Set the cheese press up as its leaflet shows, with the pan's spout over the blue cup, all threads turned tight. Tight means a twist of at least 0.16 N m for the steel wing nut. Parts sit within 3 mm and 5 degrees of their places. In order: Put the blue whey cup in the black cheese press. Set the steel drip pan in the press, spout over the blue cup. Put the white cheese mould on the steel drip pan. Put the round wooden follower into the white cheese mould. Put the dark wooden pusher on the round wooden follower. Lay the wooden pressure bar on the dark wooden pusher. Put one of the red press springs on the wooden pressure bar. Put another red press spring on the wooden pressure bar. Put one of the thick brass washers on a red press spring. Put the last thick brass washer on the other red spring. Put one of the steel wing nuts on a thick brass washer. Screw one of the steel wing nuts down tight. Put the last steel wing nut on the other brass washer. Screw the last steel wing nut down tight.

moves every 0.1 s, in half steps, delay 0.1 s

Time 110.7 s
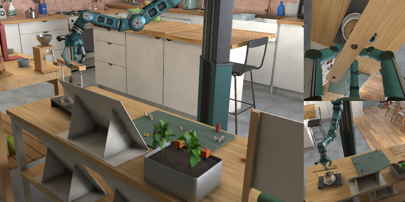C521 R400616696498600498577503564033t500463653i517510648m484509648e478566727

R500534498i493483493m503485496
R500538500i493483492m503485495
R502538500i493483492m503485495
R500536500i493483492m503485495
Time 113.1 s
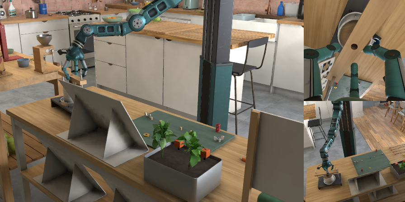C521 R400632696498600498577503564061t500456652i532518651m469518651e478566727

R502478500t500508500i491495501m508495501
R504458500500498500500t500512500i490494500m510494500
R518442498500498504500t500512500i495497500m504497500
R536438498497496508500t500505500i498499499
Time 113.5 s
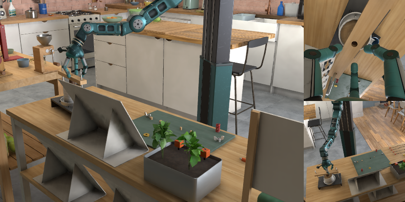C521 R401626696497600498576503564045t500465652i526515653m475515652e480569728

R559446495495494509500t500506498i488493496m511494496
R580458489492492513500t500503500i498499500m502499500
R597472483490488519500t500507498i492495497m508495497
R605482478487486523500t500500501i504503502m496502502
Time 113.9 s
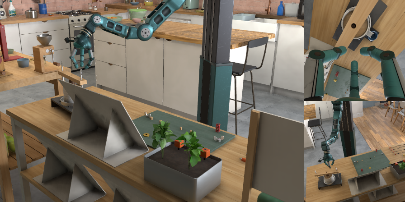C521 R414616694487599493573514567032t500472652i519511651m480512651e496585730

R610490474487484523500t500500501
R612498470485482525500
R612502466485478525500
R611506464483476522500
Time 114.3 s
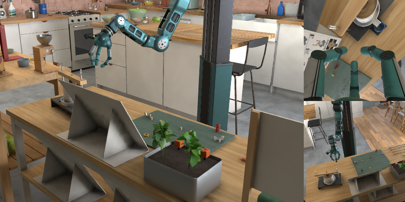C521 R436614688471594481560533573036t500473652i523513653m477513652e519599735

R609510464484476520500
R607514464484476516500
R605516461486474515500
R603516461489472511500
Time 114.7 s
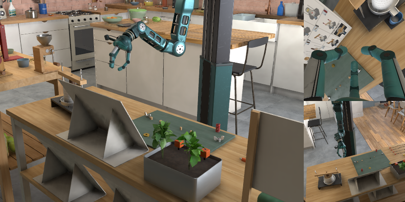C521 R459615680463586466541549577037t500473652i523513653m477513652e541604744

R603518461489470507500
R601520459494468501500
R601522459496466500500
R599524459498466498500
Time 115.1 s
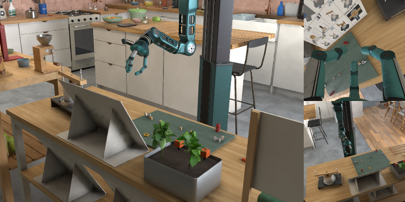C521 R480619671467582453521554581037t500473652i523513653m477513652e552604752

R599524457500466496500
R598526455503466494500
R597528457505466492500
R597530457507466493500
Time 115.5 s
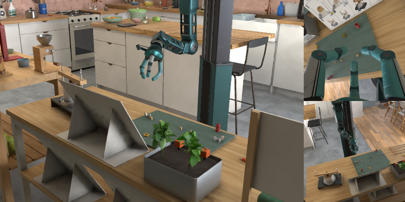C521 R502624661481583448502553585037t500473652i523513653m477513652e553603756

R596528454507466495500
R596530454505466494500
R596532454505466494500
R596534454504468496500
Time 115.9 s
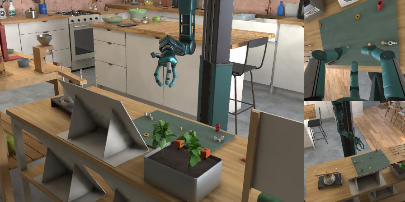C521 R522631652497586449483550585037t500473652i523513653m477513652e549604754

R596536454502468496500
R594538454500470496500
R592540454498472498500
R594542454498474498500
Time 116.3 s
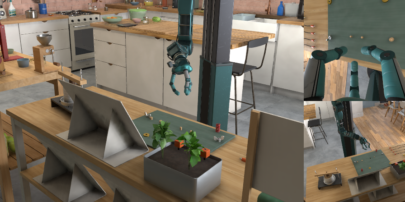C521 R543638643509587451465549580037t500473652i523513653m477513652e546604748

R592544454498474498500
R590548454498476498500
R587550455496478498500
R583550457496480498500
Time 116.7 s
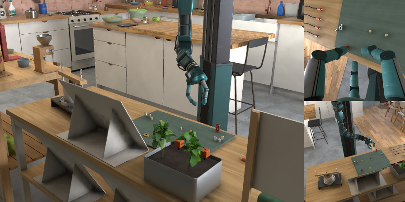C521 R562648633518586453452550572037t500473652i523513653m477513652e546603738

R573548462496484498500
R555538472498488498500
R534528484498492498500
R515512492
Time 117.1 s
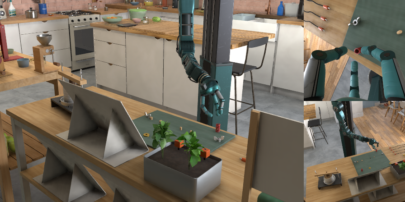C521 R576657626524585454445551566037t500473652i523513653m477513652e548602728

hold
hold
hold
R498518500
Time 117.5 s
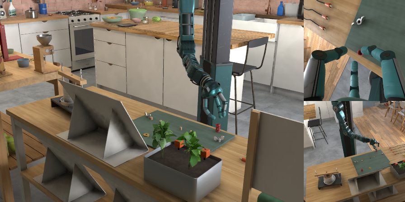C521 R577658626525585453445552565037t500473652i523513653m477513652e548602728

R498538500
R500550498
R500552498
R500546500
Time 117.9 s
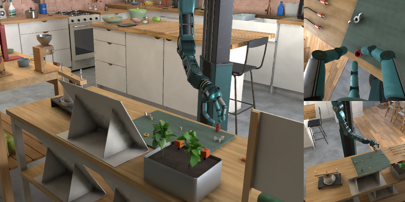C521 R577666626525585453445552565037t500473652i523513653m477513652e548601724

R498534500
R498518502
hold
hold
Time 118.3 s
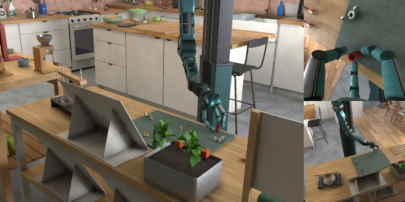C521 R577672626525585453445552565037t500473652i523513653m477513652e548600721

hold
Rt500503500i497498500m502499500
Rt500505500i495497500m504498500
Rt500505500m504497500
Rt500505500i495497500m504497500
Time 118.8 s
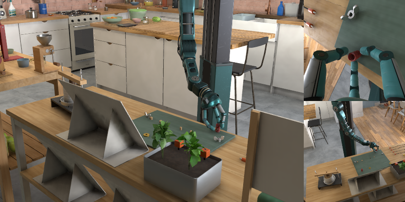C521 R577672626525585453445552565029t500477652i519511653m480512653e548600721

Rt500505500i495497500m504497500
Rt500505500i495497500m504497500
Rt500505500i495497500m505497500
Rt500501499i498499499m502499499
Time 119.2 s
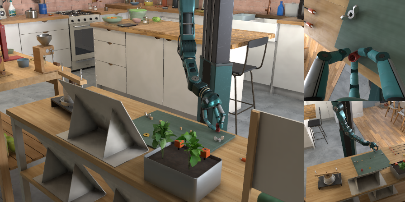C521 R577672626525585453445552565020t500482653i515509653m483510653e548600721

Rt500504498i494496496m506497497
Rt500507496i490494493m510494494
Rt500508496i488493493m511493493
Rt500506497i489494495m512493494
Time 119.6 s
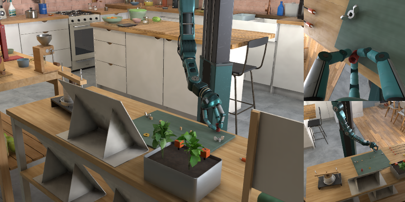C521 R577672626525585453445552565016t500485651i514508652m484509652e548600721

hold
hold
R496478502502500500500
R487454507502502500500i489495494
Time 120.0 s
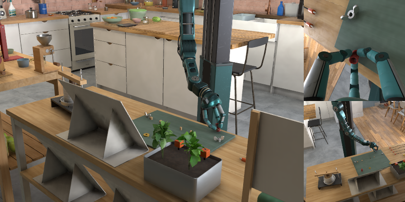C521 R577671626525585454444552565016t500485651i514508652m484509652e548600722

R464434516502508500500
R445424528500512500500
R428422534500516500500
R419428539502518500500t500504499i489495495m512494494
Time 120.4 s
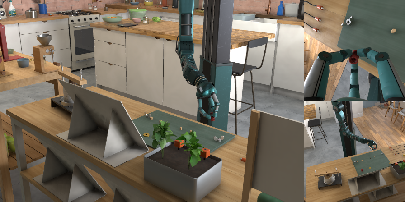C521 R566656631521585452450551569016t500485651i513508652m484509652e546603735

R415434541502520500500i489495495m512494494
R413438541502522502500i489496495m512494494
R413442541500524502500i489496495m513494494
R411444542500524500500t500504498i489496495m513494494
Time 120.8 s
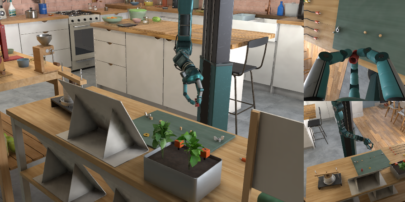C521 R548642639513586450461551577016t500485651i514508652m484509652e546604747

R411446544500526500500i489496495m513494494
R409448544498528502500i489496495m512494494
R409450544498528502500i488496495m512494494
R407450544498528502500i488496494m513494493
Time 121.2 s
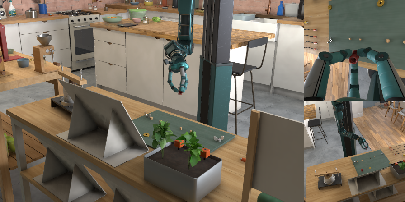C521 R529631649503585447476552582016t500485651i514508652m484509652e549604753

R407452544498530504500i488496494m513494493
R406452546496532504500i488497494m513495493
R406454546496532504500i488497495m512495494
R405454544496532504500i488497495m512495494
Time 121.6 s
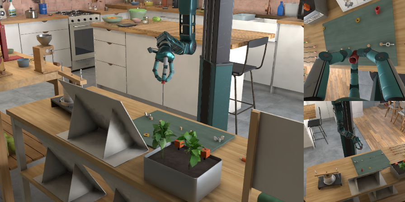C521 R509621659490583446494554584016t500485651i513508652m484509652e552603755

R405454544498532504500i488497495m512495494
R405454544498532504500i488497494m513495494
R405454544500532504500i488497494m513495494
R405454544500532504500i488497494m513495494
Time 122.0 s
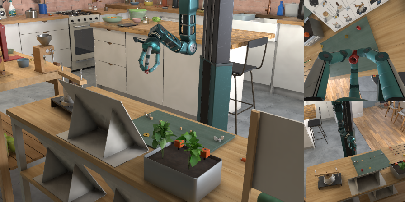C521 R489611668476582448512556582016t500485651i513508652m484509652e550604750

R405454544502532502500i488497495m513495494
R405456544502530500500i488497495m513495494
R403454543504528500500i488497495m513495494
R403456543504528498500i488497495m513495494
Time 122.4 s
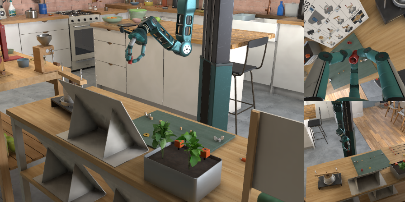C521 R468601678465582455529555578016t500485651i514508652m484509652e539604744

R403454541507528495500i488497495m513495494
R405454542507526493500t500503499i488497495m513495494
R403454543507524493500i488497495m513495494
R405456544509522491500i487497494m513495493
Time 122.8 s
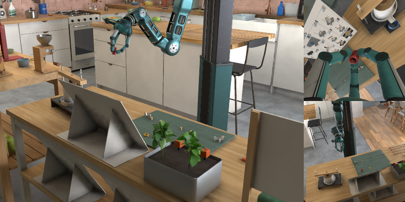C521 R448592688462586466546550573016t500485652i514508652m484509652e520599737

R403454543509522489500i488497494m513495493
R403452543507520489500i488498494m513495493
R403452543507520489500i488498494m513495494
R403454543508518487500i488498495m513495494
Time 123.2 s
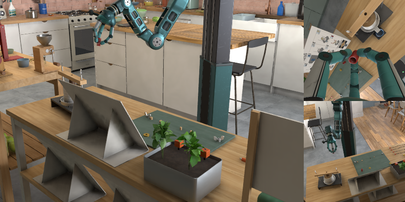C521 R428583697465591476561541568016t500485652i514508652m484509652e499588734

R403454541508516487500i488498495m513495494
R403452541505516489500i488498495m513495494
R403452541505516489500i488498495m513495494
R403452543505514491500i488498495m513495494
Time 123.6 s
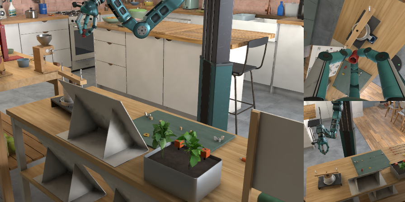C521 R407573706473595484572531562016t500485652i514508652m484509652e480572735

R403452541505512492500i488498495m513495494
R403452541503512494500i488498495m513495494
R405452538501512494500i488498495m513495494
R412454534500510496500i488498495m513495494
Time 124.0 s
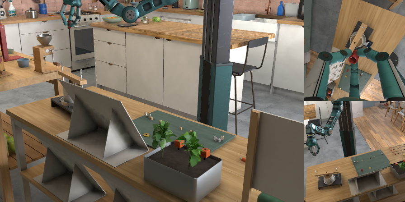C521 R387563715478597488579525556016t500485652i514508652m484509652e467550738

R431464526502508500500i488498495m513495494
R454476517i488498495m513495494
R475488507i488498495m513495494
R492494501500500502500i488498495m513495494
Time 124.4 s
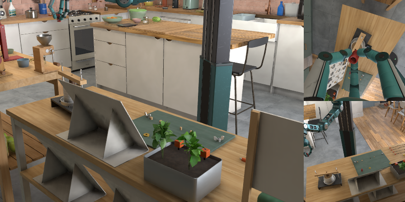C521 R376558720479597490582523553016t500485652i514508652m484509652e462534740

Ri487498495m513495494
Ri487498495m513495494
Ri487498495m513495494
Ri487498495m513495494
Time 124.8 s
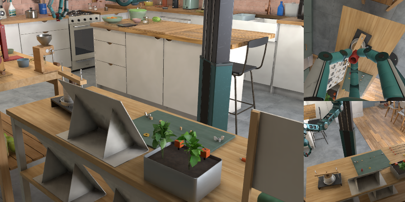C521 R376557720479597490582524553016t500485652i514508652m484509652e462534740

R500502500i488498495m513496494
R500510500i487498495m513496494e500510500
R500520500i487498495m513496494e500522500
R500532500i487498495m513496494e500534500
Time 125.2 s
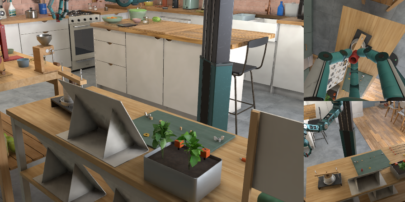C521 R376560720478597490581524553016t500485652i514508652m484509652e462537740

R500540500i487498495m513496494e500542500
R500550500i487498494m513496494e500548500
R500558500i487498494m513496494e502554500
R500552500i487498494m513496494e502550500
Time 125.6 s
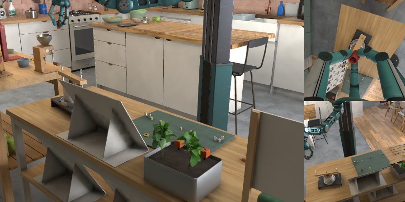C521 R376570720478597490582524553016t500485652i513508652m484509652e462547740

R500544500i488498495m513496494e500544500
R500544500i488498495m513496494e500546500
R500546500i488498495m513496494e500548500
R500546500i488498495m513496494e500546500
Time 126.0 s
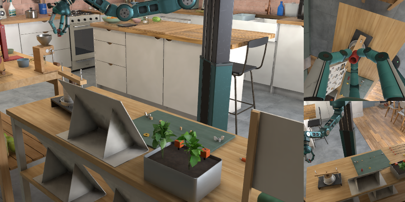C521 R376580720478597490581524553016t500485652i513508652m484509652e463556740

R500544500i488498495m513496494e500546500
R500544500i488498495m513496494e500546500
R500546500i488498495m514496494e500548500
R500548500t499503499i488498495m514496494e500548500
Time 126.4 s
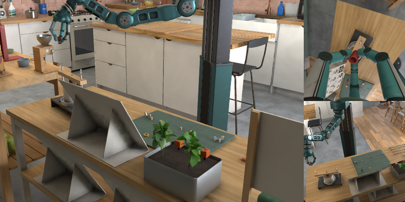C521 R376590720478597490581524553016t500485652i513508652m484509652e462566740

R502546500i488498495m514496494e500548500
R500546500i488498495m514496494e500548500
R500546500i488498495m514496494e500546500
R500546500i488498495m514496494e500546500
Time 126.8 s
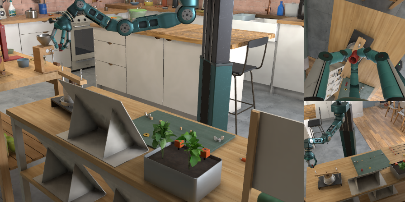C521 R376600720478597490581524553016t500484652i513508652m484509652e462576740

R500544500i488498495m514496494e500546500
R500538500i488498495m514496494e500542500
R500528500i488498495m514496494e498532500
R500516500i488498495m514496494
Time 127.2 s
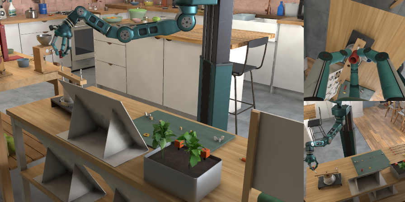C521 R376608720478597490581524553016t500484652i513508652m484509652e462585740

Ri488498495m514496494
Ri488498495m514496494
Ri488498495m514496494
Ri488498495m514496494
Ri488498495m514496494
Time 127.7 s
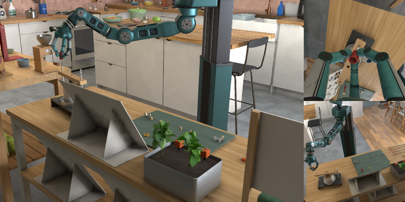C521 R376609720478597490581524553016t500484652i513508652m484509652e462585740

R502502500i488498495m514496494
R502508500498500504500i488498495m514496494
R502514500497500508500i488498495m514496494
R502516500i488498495m514496494
R502518500t499503499i488498495m514496494
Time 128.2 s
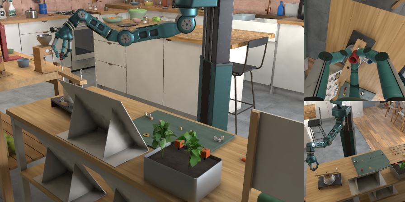C521 R376611720475596488581527553016t500484652i513508652m484509652e463591741

R500524500t499503499i488498495m514496494
R500530500i488498495m514496494
R500536500t499503498i488498494m514496493
R500538500t499503498i488498494m514497493
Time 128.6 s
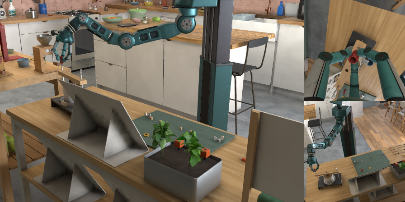C521 R376616720475596489581527553016t500484652i513508652m484509652e464594741

R500536500i488498495m514497494
R500534500t499503499i488498495m514497494
R500526500t499503499i488498495m514497494
R502518500t499503499i488498495m514497494
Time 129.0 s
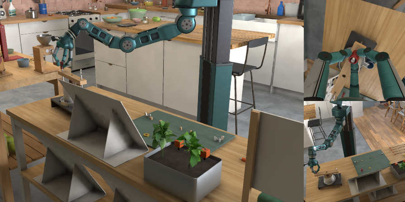C521 R376623720475596489581527553016t500484652i514508652m484509652e466598741

Rt499503499i488498495m514497494
Rt499503499i488498495m514497494
Rt499503499i488498495m514497494
Rt499503499i488498495m514497494
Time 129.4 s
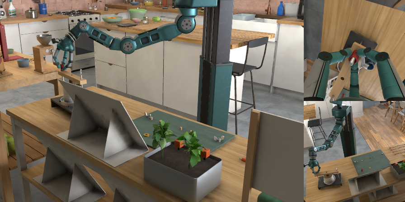C521 R377625720475596489581527553016t500484652i514508652m484509652e466599741

Rt499502499i492499497m509498496
Rt500500499i498500499m502499499
Rt500499500i501500500m499500500
R500500500t500498500i501501500m499501500
Rt500498500i502501500m499501500
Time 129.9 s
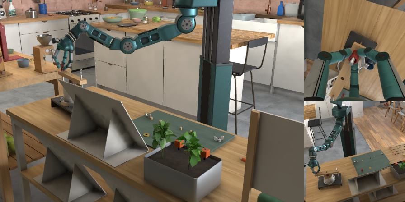C521 R377625720475596489581527553019t500484652i515509652m483510652e466599741

Rt500497500i502501500m498501500
Rt500494501i505503500m496502500
hold
Rm498501500
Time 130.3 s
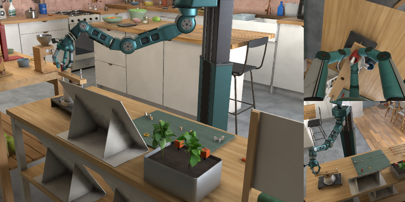C521 R376625720475596489581527553027t500479652i518510652m480511652e466599741

Rt500498500i502501500
R500494500
R500476500
R504452500t500497500i503502500m498501500
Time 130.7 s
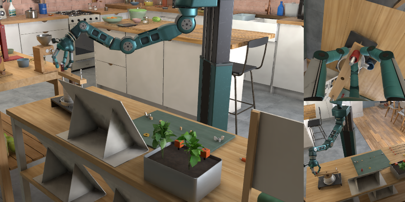C521 R376624720475596488581527553031t500476652i521512652m479512652e466598741

R518428500
R537422496500498504500i502501500
R564440483497496508500
R588468470497494512500
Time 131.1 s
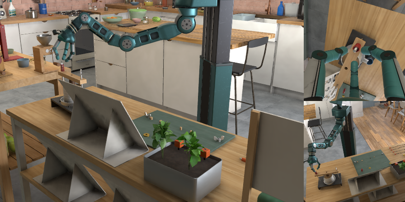C521 R382610719473595488579529553036t500473652i523513652m477513652e466599740

R596496454496490514500
R593516442496488516500
R588528435494486517500
R584536433492484519500
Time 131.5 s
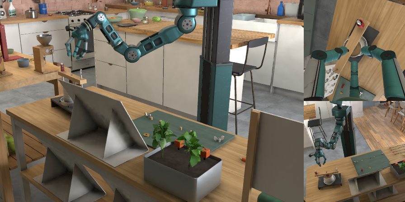C521 R400609709462591483571540557037t500473652i523513652m477513652e476617735

R578542430492484517500
R574544430492484515500
R572546430493484511500
R570548427493482509500
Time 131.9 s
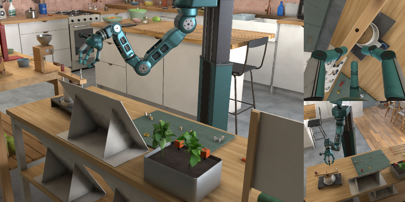C521 R416617694453584473559552562037t500473652i523513652m477513652e491633731

R567548427495482506500
R564548429496482500500
R562548428498482496500
R563548426500482496500
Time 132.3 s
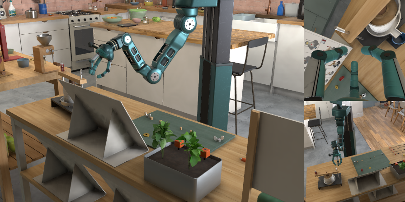C521 R430627679455582465549556567037t500473652i523513652m477513652e504641728

R563550426503482494500
R563550426503482492500
R562550428503480492500
R562550428503480494500
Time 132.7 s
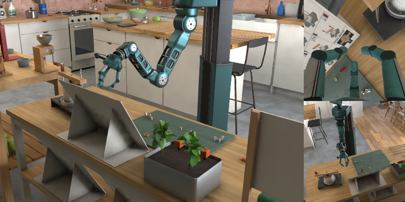C521 R444637663463585461542552574037t500473652i523513652m477513652e512644724

R562550428500482496500
R564548429500482498500
R566548429498480500500
R564546429498480500500
